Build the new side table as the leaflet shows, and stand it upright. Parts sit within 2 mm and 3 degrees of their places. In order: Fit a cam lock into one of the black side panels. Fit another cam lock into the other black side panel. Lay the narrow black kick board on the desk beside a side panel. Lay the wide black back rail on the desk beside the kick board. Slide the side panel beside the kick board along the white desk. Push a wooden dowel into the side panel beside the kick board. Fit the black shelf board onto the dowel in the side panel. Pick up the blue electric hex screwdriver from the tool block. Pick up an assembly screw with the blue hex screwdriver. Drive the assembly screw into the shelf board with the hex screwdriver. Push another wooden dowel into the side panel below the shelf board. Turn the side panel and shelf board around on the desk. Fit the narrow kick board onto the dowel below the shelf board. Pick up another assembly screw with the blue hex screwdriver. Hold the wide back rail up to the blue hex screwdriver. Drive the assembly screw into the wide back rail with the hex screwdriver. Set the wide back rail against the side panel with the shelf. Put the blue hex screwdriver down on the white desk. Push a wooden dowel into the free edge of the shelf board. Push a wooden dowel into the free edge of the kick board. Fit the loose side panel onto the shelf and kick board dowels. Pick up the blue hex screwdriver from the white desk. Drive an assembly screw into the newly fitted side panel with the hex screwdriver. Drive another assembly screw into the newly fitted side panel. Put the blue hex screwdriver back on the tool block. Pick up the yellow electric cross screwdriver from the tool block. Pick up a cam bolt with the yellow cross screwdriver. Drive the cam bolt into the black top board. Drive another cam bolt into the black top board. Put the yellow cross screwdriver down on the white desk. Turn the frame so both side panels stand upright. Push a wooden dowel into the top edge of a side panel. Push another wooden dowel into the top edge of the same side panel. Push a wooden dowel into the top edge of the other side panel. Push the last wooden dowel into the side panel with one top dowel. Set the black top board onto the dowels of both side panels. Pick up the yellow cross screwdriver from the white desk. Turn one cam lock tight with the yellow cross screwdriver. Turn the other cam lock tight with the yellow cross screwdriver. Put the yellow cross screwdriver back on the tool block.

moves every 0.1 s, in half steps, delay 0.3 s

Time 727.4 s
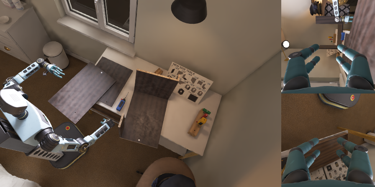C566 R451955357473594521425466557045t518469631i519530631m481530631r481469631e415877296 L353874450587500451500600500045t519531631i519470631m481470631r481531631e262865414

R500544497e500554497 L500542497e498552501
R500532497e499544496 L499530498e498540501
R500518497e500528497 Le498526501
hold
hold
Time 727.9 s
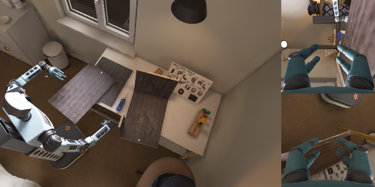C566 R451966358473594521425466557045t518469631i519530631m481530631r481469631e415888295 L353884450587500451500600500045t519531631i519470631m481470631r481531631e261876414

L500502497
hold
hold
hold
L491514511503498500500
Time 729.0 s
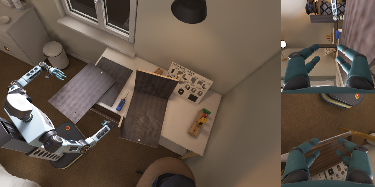C566 R451969357473594521425466557045t518469631i519530631m481530631r481469631e415892295 L351891453588502453500600503045t519531631i519470631m481470631r481531631e262880414

L473616499496502501500e548518514
L485606476490506501500
L498588463489510499500
L512560458489510499500
L522536464
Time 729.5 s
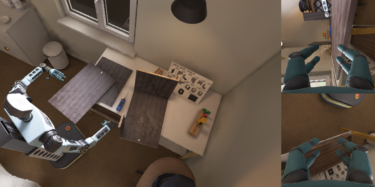C566 R451969357473594521425466557045t518469631i519530631m481530631r481469631e415892295 L343911461590504456499600507045t519531631i519470631m481470631r481531631e269882417

L519516476
L513506487
hold
hold
hold
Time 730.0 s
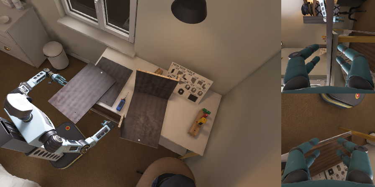C566 R451969357473594521425466557045t518469631i519530631m481530631r481469631e415892295 L345924454587500451500600500045t519531631i519470631m481470631r481531631e277886417

hold
R500498506504498499500
R497498521513494497500e506496498
R493494542526488494500e512492493
R489490561539484491500e520488483
R482486578553480489500e525484477
R477484582562482487500e528480468
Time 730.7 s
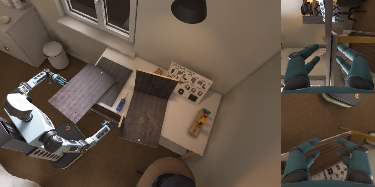C566 R451969359473594522425465556045t518469631i519530631m481530631r481469631e415892295 L346924454587500451500600500045t519531631i519470631m481470631r481531631e277887417

R475484573565488484500e530476461
R480492551561500485500e531474456
R493506516552514485500e531470450
R512526477538528483500e530468449
R533546433522540479500e527466446
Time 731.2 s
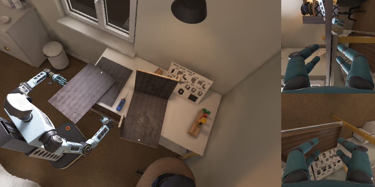C566 R447966374476583550416456532045t518469631i519530631m481530631r481469631e420889290 L346924454587500451500600500045t519531631i519470631m481470631r481531631e277887417

R551564392504548476500e523466447
R559574359487552475500e520468449
R562574341475550477500
R554566343469544479500
R540550364470534483500e511478475
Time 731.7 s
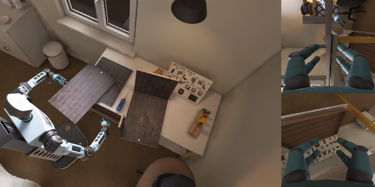C566 R450971371497570572416459536045t518469631i519530631m481530631r481469631e426882280 L346924454587500451500600500045t519531631i519470631m481470631r481531631e277887417

R525534406478522490500e507484486
R512518446
R505508478
hold
hold
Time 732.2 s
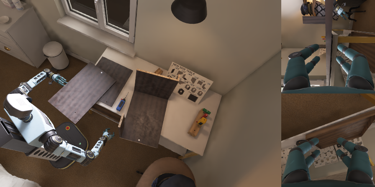C566 R461984342526579555426479564045t518469631i519530631m481530631r481470631e428877272 L346924453587500451500600500045t519531631i519470631m481470631r481531631e277886417

hold
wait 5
R501498502499502498500
R508496506500504497500
R524490514502508493500
R542486519501516489500e496510511
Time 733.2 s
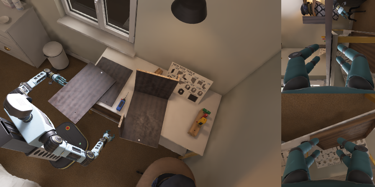C566 R462985339527581553427481566045t518469631i519530631m481530631r481470631e428877272 L346924453587500451500600500045t519531631i519470631m481470631r481531631e277886417

R560480522500524484500e496512517
R573476522496532483500e494516524
R579476517493538485500e494516531
R576482510485544492500e493520535
R560492500477548504500e491522542
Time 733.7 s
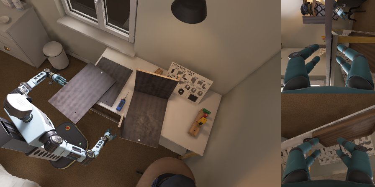C566 R468983342535579551432485571045t518469631i519530631m481530631r481470631e428878274 L346924453587500451500600500045t519531631i519470631m481470631r481531631e277887417

R532504491471548519500e490522545
R491514489468542540500e490520547
R446522501470532561500e489518549
R400518524480518582500e487518553
R360502557497502599500e487516553
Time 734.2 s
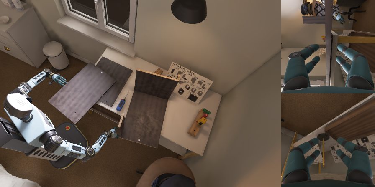C566 R482980343550582529455496589045t518469631i519530631m481530631r481470631e427881281 L346924454587500451500600500045t519531631i519470631m481470631r481531631e277887417

R333474593519486610500e485514554
R322436623545474613500
R330396643570466608500
R351358649589464597500
R381328641605466584500e487506547
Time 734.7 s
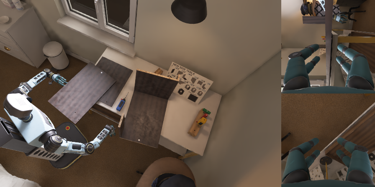C566 R462983349502599514470487595045t518469631i519530631m481530631r481470631e424885290 L346924454587500451500600500045t519531631i519470631m481470631r481531631e277886417

R414314624612474568500e489504543
R444316599613482554500e491502539
R471330574604492540500e490502535
R489354549591498531500e490502529
R499388530570502522500e494500524
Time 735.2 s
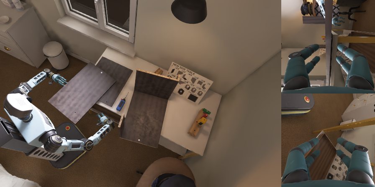C566 R432955379438557554480422560045t518469631i519530631m481530631r481469631e421887299 L346924454587500451500600500045t519531631i519470631m481470631r481531631e277887417

R502424514548502514500
R502458506
hold
R499494498504502502500
hold
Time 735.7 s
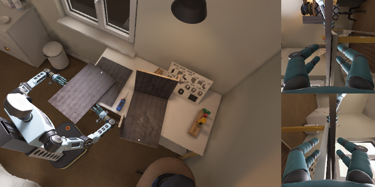C566 R428926390429505570498400505045t518469631i519530631m481530631r481469631e420887303 L346924454587500451500600500045t519531631i519470631m481470631r481531631e277887417

hold
hold
R491498505
R486498512
R486498512
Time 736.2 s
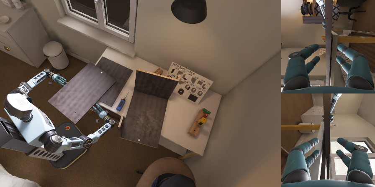C566 R428924391430500571500400500045t518469631i519530631m481530631r481469631e419888303 L346924454587500451500600500045t519531631i519470631m481470631r481531631e277887417

hold
hold
hold
hold
hold
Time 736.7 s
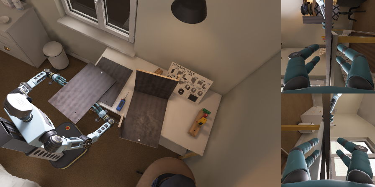C566 R427924392430500571500400500045t518469631i519530631m481530631r481469631e419888304 L346924454587500451500600500045t519531631i519470631m481470631r481531631e277887417

hold
R499500496
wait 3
R491498505t500504500i500495500m500495500r500505500 L509498492t500495500i500505500m500505500r500495500
R485498510 L518498487
R477500516501500502500t500505500i500495500m500495500r500505500 L527498483500502500500t500495500i500505500m500505500r500495500
R477500519t500504500i500495500m500495500r500505500 L531498481t500495500i500505500m500505500r500494500
R477500519t500504500i500496500m500496500r500504500 L533498480502502499500t500495499i500508498m500508498r500492498
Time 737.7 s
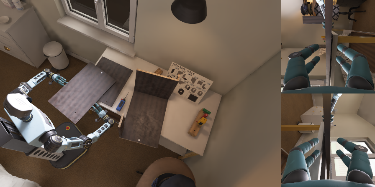C566 R426924392430500571500400500043t518470631i519530631m481530631r481470631e418888304 L346924453587500451500600500043t519530631i519470631m481470631r481530631e277887417

R479500518t500504499i500492498m500492498r500508498 L530498483t500482494i500527490m500527490r500473490
Rt500516495i500475491m500475491r500525491 L520498486t500494498i500509497m500509497r500490497
R491500505t500506499i500491498m500490498r500510498 Lt500504502i500494502m500494502r500506502
Rt500496502i500507502m500507502r500493502 Lt500509503i500489504m500489504r500510503
Rt500492503i500511503m500511503r500490503 Lt500506502i500491503m500491503r500509503
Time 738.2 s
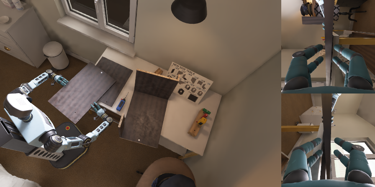C566 R422924396430499571501400500028t518477631i519522631m481522631r481478631e416889305 L352924450587500450500600500018t519518629i519484629m481484629r481516629e278888415

Ri500510503m500510503 Lt500501500i500496501m500496501r500504501
Rt500499500i500504501m500504501r500497501 Li500499500m500499500r500501500
Rt500505500i500496500m500495500r500505500 Lt500495500i500505500m500505500r500494500
hold
Rt500505500i500494500m500494500r500506500 Lt500495500i500505500m500505500r500494500
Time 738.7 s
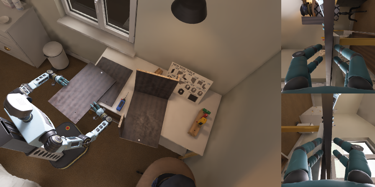C566 R421925397430499571501400500028t518478631i519522631m481522631r481478631e416890306 L353924449587500450500600501029t519523631i519477631m481477631r481523631e278889415

Rt500505500i500495500m500494500r500506500 Lt500495500i500505500m500505500r500494500
R499498498t500505500i500495500m500494500r500506500 Lt500495500i500505500m500505500r500494500
Rt500505500i500495500m500494500r500506500 Lt500495500i500505500m500505500r500494500
Rt500500499i500495500m500499500r500501500 Lt500501500i500505500m500505500r500499499
Rt500508497i500489496m500488495r500512495 Lt500498499i500502499m500502499r500497498
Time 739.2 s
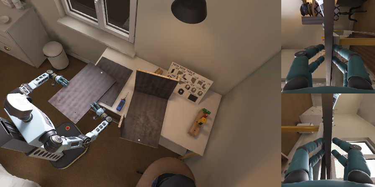C566 R421924397430499571501400500017t518484631i519517631m481516631r481484631e416890306 L353924449587500450500600501017t519516631i519483631m481483631r481517631e278889415

Rt500523488i500468481m500466479r500534479 Lt500483492i500524488m500524488r500474487
Rt500535476i500454460m500453458r500548457 Lt500469481i500541469m500541469r500456467
Rt500537471i500452451m500451449r500550449 Lt500462471i500549451m500548451r500449449
Rt500536473m500451450r500549450 Lt500463473m500548452r500450450
Lt500464473
hold
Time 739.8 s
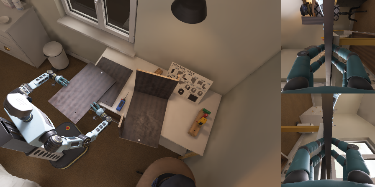C566 R421925398430499571501400500007t518488630i519512631m481512631r481488631e416890306 L353924449587500450500600500007t519512630i519488631m481488630r481512631e278889414

hold
R500490497 L499492498
R500484497 L499484498
R500478497 L499478498
R500470497 L499470498
R499460496 L497460497
R499444496 L497448497
R499432496 L497436497e469484500
R500426494m500453452r500550449 L496430495e467482501
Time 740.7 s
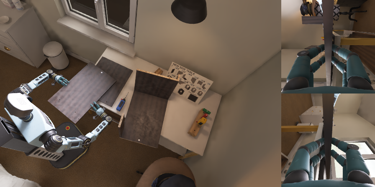C566 R421923398430500571501400500007t518488630i519512630m481511631r481488631e416890304 L354923450587500450500600500007t519512630i519488631m481489630r481512631e276888414

R500426494 L498426494e470482502
R502432496 L498432494e476486502
R500450497 L497450497502500496500e486490502
hold
R499488496 L497486497
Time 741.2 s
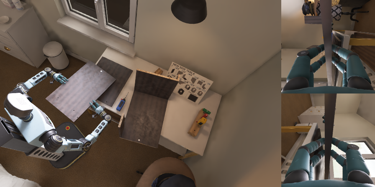C566 R421911398430500571501400502007t519488630i519512630m481510630r481487631e417890297 L353911449587501451499600499007t519512630i519488631m481490630r481513631e270886413

hold
Lt500465474i500548451m500546453r500450449
R500494494503498497500
hold
hold
hold
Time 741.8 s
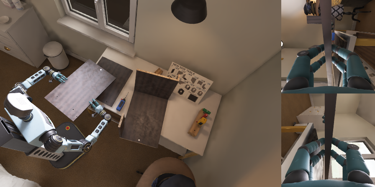C566 R421906398430500571501400501007t519488630i519512630m481510630r481487631e418890296 L353906449587500451499600499007t519512630i519488631m481490630r481513631e267884413

R499492496 L497492497
R499486496e506490500 L497486497e504492505
R499478496e506480500 L497476497e504484505
R500466494e504468502 L497466497e504472505
R499456493e501458504 L499456496e505462503
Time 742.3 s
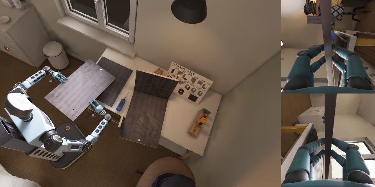C566 R421905398430500571501400501007t519488630i519512631m481510630r481487631e418890296 L353906449587500451500600499007t519512630i519488631m481490630r481513631e267884413

R499446493e501450504 L499446496e505452503
R498436494e501444502 L497436497e503446503
R499428496e503442500 L497426497e500444503
R499430496e503444503 L497430497e500444503
R500436494t500535475i500452451r500550448e501444504 L498434494e503446503
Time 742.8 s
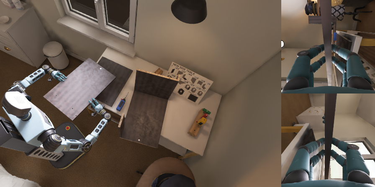C566 R421898398430500571501400501007t519488630i519512631m481510630r481487631e419884295 L354899449587500451500600499007t519512630i519488631m481490630r481513631e267878413

R500438494e501444504 L498438494e504446502
R500438494e501444504 L498436494t499465475i500548450e504446502
R499440496e501444504 L497438497e505446503
R499440496e501444504 L497438497e505446503
R499442496e501444504 L497442497e505446503
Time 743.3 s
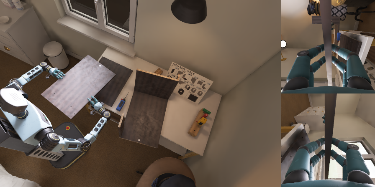C566 R421886398430500571501400502007t519488630i519512631m481510630r481487631e419872295 L354886449587500451499600499007t519512630i519488631m481490630r481513631e267867413

R500442494e501444504 L499442496e505446503
R499440493e501444504 L498440494e505446503
R499440493e501444504 L498440494e505446503
R498436494e501444504 L496436495e504446502
R499440496e501444504 L497438497e505446503
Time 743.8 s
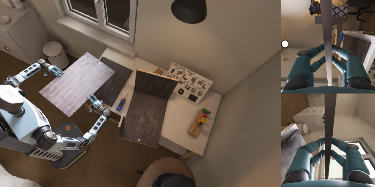C566 R421876398430500571501400501007t519488630i519512630m481510630r481487631e419861295 L353876449587500451499600499007t519512630i519488631m481490630r481513631e266856413

R499440496e501444504 L497440497e505446503
R500440494e501444504 L499440496e505446503
R500440494e501444504 L498440494e505446503
R499440493e501444504 L498438494e504446502
R499438493e501444504 L496438495e505446503
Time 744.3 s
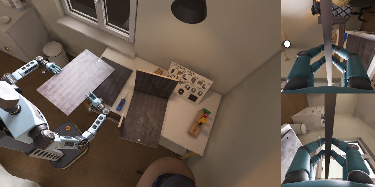C566 R421864398430500571501400501007t519488630i519512631m481510630r481487631e419850295 L353864450587500451499600499007t519512630i519488631m481490630r481513631e267845413

R498438494e501444504 L496438495e505446503
R499438496e501444504 L497438497e505446503
R500442494e501444504 L497440497e505446503
R499442493e501444504 L499440496e505446503
R499442493e501444504 L498440494e505446503
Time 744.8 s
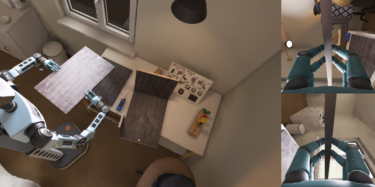C566 R421852398430500571501400501007t519488630i519512631m481510630r481487631e419839295 L353852449587500451499600499007t519512630i519488631m481490630r481513631e266833413

R499440493e501444504 L498440494e505446503
R499440493e502444506 L496440495e505446503
R499440493e501444507 L496440495e505446503
R498444494e501444507 L496444495e508446504
R500452494e499446508 L498452494e511450504
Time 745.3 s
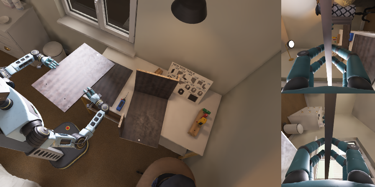C566 R421841398430500571501400501007t519488630i519512631m481510630r481487631e419828295 L354841449587500451499600499007t519512630i519488631m481490630r481513631e266822413

R499464493e499458508 L498462494e509462505
R499476493e501474510 L498474494t500466476r500450448e509476505
Re501488507
hold
hold
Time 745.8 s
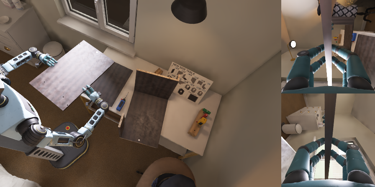C566 R421832398430500571501400501007t519488630i519512631m481510630r481487631e419817295 L354833449587500451500600499007t519512630i519488631m481490630r481513631e267812413

R506492469504504499500t499535476i500452450m500453453r500550447 L510492478503504497500
R512490440504506499500 L523490459503508497500
R521490404505512496500 L541490434503512497500
R528490380505514496500 L554488415503516497500
R530492365505516496500e486488384 L561488405505518496500
R529490363504516499500e483478386 L562486403503518497500
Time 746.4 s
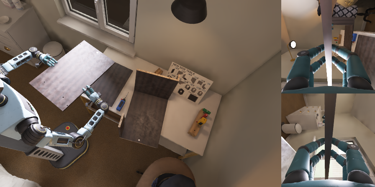C566 R422832395431500572501400501007t518488630i519512630m481510631r481487631e418816292 L355832448586500450499600499007t519512630i519488631m481490630r481513631e267811412

R527492373501514502500e484472396 L559488411500516500500
R522492390496512508500e483472415 L551490424495516507500
R514494426489508515500e492476441 L534492448486510514500
R505494459481504524500e503480466 L515492472480506522500
R500494484475502529500 L501492489473502527500
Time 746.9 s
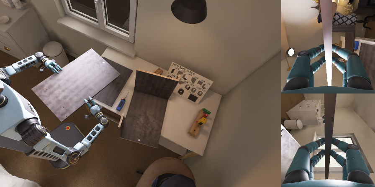C566 R428831371439500580501400501007t518488630i519512630m481510630r481487631e414813268 L368831430580500441499600499007t519512630i519488631m481490630r481513631e270814409

R496494495473500530500 L496494498472502532500e494482521
R497492497472500532500 L494494500470502530500
R497492497472498532500 L496492498470502530500
R498494494472498532500 L496492498470500530500
R498494494473500530500 L497492497472500532500
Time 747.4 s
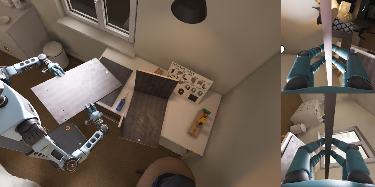C566 R430831362443503582518403516007t518488630i519512630m481510630r481487631e414809259 L372831424578504437483597484007t519512630i519488631m481490630r481513631e271814411

R498496494473500530500 L496492498472500532500
R497494497472500532500 L496492498472500532500
R497494497472500532500 L496494498470500530500e501484523
R497494497472500532500 L496494498470500530500
R497494497472500532500 L496494498470500530500
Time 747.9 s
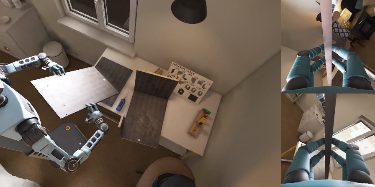C566 R430831362441507581540415536007t518488630i519512630m481510631r481487631e417806258 L372830424576508436461585464007t519512630i519488631m481490630r481513631e269810415

R496494495472500532500e519486505 L496492498470500530500
R498494494472500532500 L496494498470500530500t499466477i500548449r500450447
R498494494472500532500t500534477i500453449r500550446 L496494498470502530500
R499494496472500532500 L496494498472502532500
R497494497472500532500 L496494498472500532500
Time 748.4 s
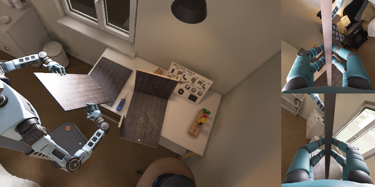C566 R430831362439510579557437552007t518488630i519512630m481510631r481487631e420803258 L372830424574511434443563447007t519512630i519488631m481490630r481513631e269807418

R497494497472500532500 L497494500472500532500
R497494497472500532500 L496494498469500531500
R496494495473500533500 L496494498469500531500
R498494494473500533500e516490510 L496494498469500531500
R496494495470500533500 L497494500472500532500
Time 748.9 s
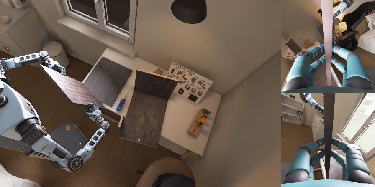C566 R430831362437513576569465563007t518488630i519512630m481511631r481487631e423800259 L373830424571514431431536437007t518512630i519488630m481490630r481513631e270805422

R499494496472500532500 L497494500472500529500
R497496497480500522500 L496494498480500522500
L496494498e505494509
R497494497 Le504496507
hold
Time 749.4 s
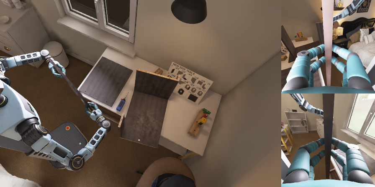C566 R430831362434514574574496567007t518488630i519512630m481511631r481487631e426798260 L373830424568514428426505432007t518512630i519488630m481489630r481513631e272803424

hold
hold
R499494496491500511500 L496494498489500509500
R499494496481500521500 L496494498480500520500
R496494495473500530500 L496496498472500529500
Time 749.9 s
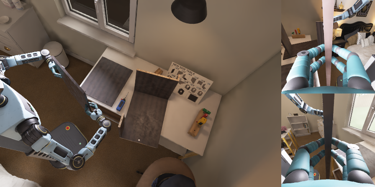C566 R430831362433514573574503567007t518488630i519512630m481511631r481488631e426798261 L373830424567515427426497432007t518512630i519489630m481489630r481513631e272803425

R496496495471500534500 L497496500470500533500
R496496495471500534500 L497496500469500534500
R497494497470500533500 L497494500469500534500
R499494496469500534500 L496496498470500533500t501466477m500547451r500451448
R499494496469500534500 L496494498470500533500
